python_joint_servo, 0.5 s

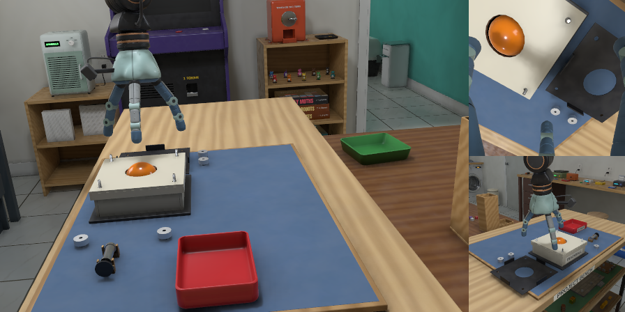R joints -18 22 100 -15 53 -62, 454 110 117, 0 -17 -98, 0 98 -17, 142, tips 0 -82 147, 71 41 147, -71 41 146. Torso joints 256. Base. Camera 583 -799 388, 4 94 -35, 100 -7 -6
arm.servo_j([-0.320, 0.388, 1.751, -0.266, 0.932, -1.090])
arm.gripper.move(0.142)
arm.move_thumb(0.000, -0.082, 0.147)
arm.move_index(0.071, 0.041, 0.147)
arm.move_middle(-0.071, 0.041, 0.146)
torso.move(0.256)
base.move(0.000, 0.000, 0.000)

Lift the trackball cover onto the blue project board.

arm.servo_j([-0.194, 0.348, 1.804, -0.161, 0.871, -1.277])
